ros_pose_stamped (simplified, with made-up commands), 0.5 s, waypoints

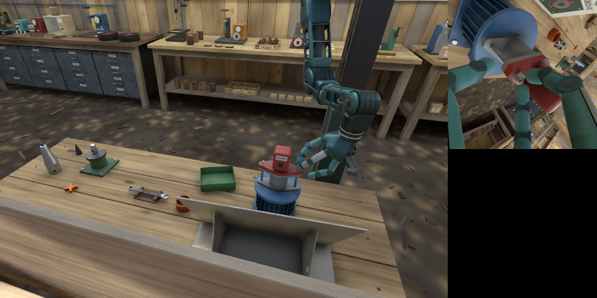R 15 421 214, 69 8 -72, 71 8 70, 33, tips 0 -46 152, 12 7 152, -13 7 152. Base. Camera 50 1076 692, 27 -78 -56, -95 -32 -1
pose: {position: {x: 0.0147, y: 0.4210, z: 0.2141}, orientation: {x: 0.616, y: 0.692, z: 0.282, w: 0.251}}
gripper: {position: 0.0333}
thumb: {thumb_x: 0.0000, thumb_y: -0.0462, thumb_z: 0.1522}
index: {index_x: 0.0123, index_y: 0.0071, index_z: 0.1525}
middle: {middle_x: -0.0126, middle_y: 0.0073, middle_z: 0.1521}
base: {forward: 0.0000, left: 0.0000, turn_left: 0.000}

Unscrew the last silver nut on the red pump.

pose: {position: {x: 0.0179, y: 0.4278, z: 0.2086}, orientation: {x: 0.863, y: 0.339, z: 0.137, w: 0.348}}
gripper: {position: 0.0330}
thumb: {thumb_x: 0.0000, thumb_y: -0.0460, thumb_z: 0.1522}
index: {index_x: 0.0123, index_y: 0.0071, index_z: 0.1517}
middle: {middle_x: -0.0119, middle_y: 0.0069, middle_z: 0.1520}
base: {forward: 0.0002, left: 0.0000, turn_left: 0.000}
